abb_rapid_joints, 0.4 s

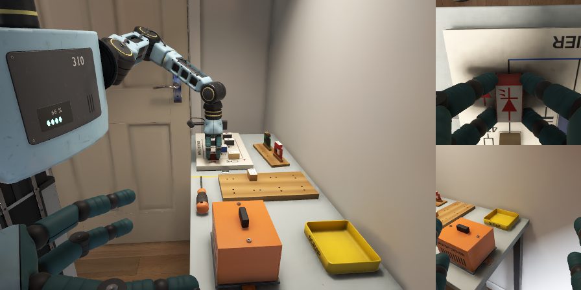R joints -12 5 45 140 -89 89 -133, 383 -257 257, 69 71 -17, 71 -70 -2, 112, tips 19 -66 131, 19 66 131, -19 66 131, -19 -66 131. L joints 48 106 -76 122 85 -61 -57, 300 448 43, 0 -1 -100, -25 97 -1, 17, tips 19 17 130, 19 -16 130, -19 -16 130, -19 18 130. Torso joints 703. Base. Camera 481 -428 435, -17 91 -37, 98 19 1
T_ROB_R: MoveAbsJ [-11.7,5.0,45.2,140.2,-88.6,88.5,-133.2], vmax, fine, tool0;
T_ROB_R: g_MoveTo 111.7;
T_ROB_R: Set_thumb [18.6,-65.8,131.2];
T_ROB_R: Set_index [18.6,65.7,131.2];
T_ROB_R: Set_middle [-18.6,65.7,131.2];
T_ROB_R: Set_ring [-18.6,-65.7,131.2];
T_ROB_L: MoveAbsJ [48.2,106.4,-76.2,122.3,85.3,-61.4,-57.1], vmax, fine, tool0;
T_ROB_L: g_MoveTo 17.4;
T_ROB_L: Set_thumb [18.5,17.1,129.9];
T_ROB_L: Set_index [18.6,-16.5,130.4];
T_ROB_L: Set_middle [-18.6,-15.5,130.3];
T_ROB_L: Set_ring [-18.6,18.2,130.2];
Set_torso [703.4];
Set_base [0.0,0.0,0.0];

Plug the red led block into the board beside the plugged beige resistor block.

T_ROB_R: MoveAbsJ [-11.8,4.9,45.2,140.2,-88.6,88.5,-133.4], vmax, fine, tool0;
T_ROB_L: MoveAbsJ [50.3,109.9,-73.1,124.5,89.2,-64.7,-58.9], vmax, fine, tool0;
T_ROB_L: g_MoveTo 27.6;
T_ROB_L: Set_thumb [18.6,23.0,130.2];
T_ROB_L: Set_index [18.6,-22.4,130.0];
T_ROB_L: Set_middle [-18.6,-21.4,130.3];
T_ROB_L: Set_ring [-18.6,24.0,130.6];
Set_base [-0.1,0.2,0.0];
